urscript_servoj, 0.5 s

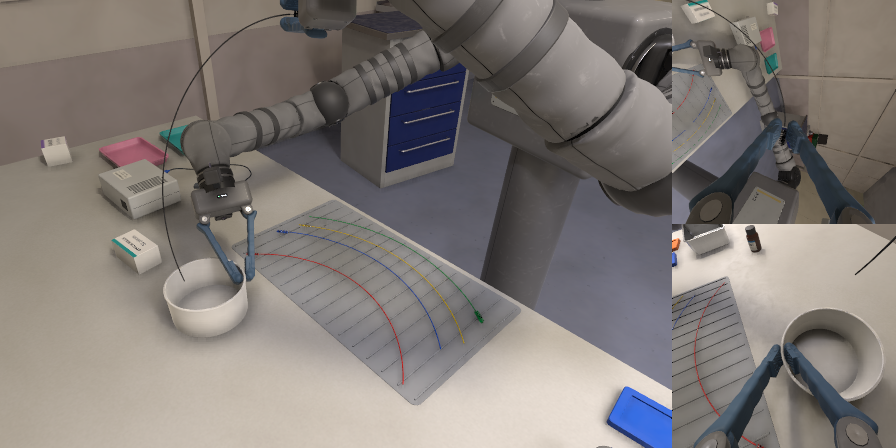R joints 61 18 -51 56 -112 88 -91, 679 -28 54, 4 73 -68, 100 -5 0, 2. L joints 90 26 -50 69 -85 102 5, 581 17 469, -14 -90 -41, -20 -38 90, 8. Camera 819 574 567, -39 -73 -56, -88 47 1
servoj([1.0659, 0.3215, -0.8925, 0.9788, -1.9631, 1.5295, -1.5818]) # right
rq_move(251) # right
servoj([1.5627, 0.4562, -0.8719, 1.2017, -1.4821, 1.7767, 0.0814]) # left
rq_move(239) # left

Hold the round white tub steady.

servoj([1.0654, 0.3220, -0.8920, 0.9800, -1.9627, 1.5292, -1.5811]) # right
rq_move(255) # right
servoj([1.5452, 0.3593, -0.8672, 1.0715, -1.4686, 1.7084, 0.1536]) # left
rq_move(254) # left
